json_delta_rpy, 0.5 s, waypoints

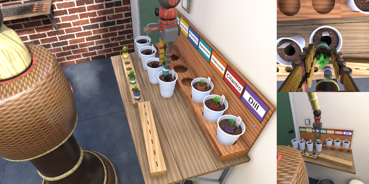R 604 -163 190, 0 1 -100, -28 -96 -1, 32. Base. Camera 168 -741 722, 32 64 -70, 86 -50 -6

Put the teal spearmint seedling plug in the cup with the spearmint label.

{"arm": {"position": {"x": 2.3, "y": -10.3, "z": -2.6}, "rotation": {"roll": -0.5, "pitch": -0.1, "yaw": 0.0}, "grip": 0.23}, "base": {"forward": -0.4, "left": -0.7, "turn_left": 0.0}}
